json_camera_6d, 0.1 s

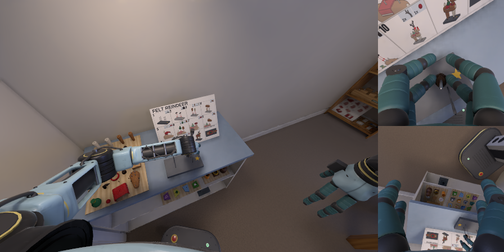R 412 203 386, -1 68 73, -80 43 -41, 112, tips 19 -66 131, 19 66 131, -19 66 131, -19 -66 131. L 15 126 723, 10 21 97, 98 16 -13, 13, tips 19 14 131, 19 -15 131, -19 -15 131, -19 15 132. Base. Camera 727, 0 -68 -73
{"right": {"position": [0.412, 0.203, 0.386], "rotation": [0.597, 0.592, -0.542, -0.802, 0.435, -0.409], "gripper": 0.112, "thumb": [0.019, -0.066, 0.131], "index": [0.019, 0.066, 0.131], "middle": [-0.019, 0.066, 0.131], "ring": [-0.019, -0.066, 0.131]}, "left": {"position": [0.015, 0.126, 0.723], "rotation": [0.182, -0.965, 0.192, 0.979, 0.158, -0.133], "gripper": 0.013, "thumb": [0.019, 0.014, 0.131], "index": [0.019, -0.015, 0.131], "middle": [-0.019, -0.015, 0.131], "ring": [-0.019, 0.015, 0.132]}, "base": [0.000, 0.000, 0.000]}

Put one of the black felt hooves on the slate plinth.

{"right": {"position": [0.412, 0.203, 0.386], "rotation": [0.597, 0.591, -0.543, -0.802, 0.435, -0.409], "gripper": 0.112, "thumb": [0.019, -0.066, 0.131], "index": [0.019, 0.066, 0.131], "middle": [-0.019, 0.066, 0.131], "ring": [-0.019, -0.066, 0.131]}, "left": {"position": [0.014, 0.142, 0.741], "rotation": [0.182, -0.965, 0.187, 0.978, 0.159, -0.133], "gripper": 0.013, "thumb": [0.019, 0.015, 0.131], "index": [0.019, -0.014, 0.131], "middle": [-0.019, -0.009, 0.129], "ring": [-0.019, 0.007, 0.129]}, "base": [0.000, 0.000, 0.000]}
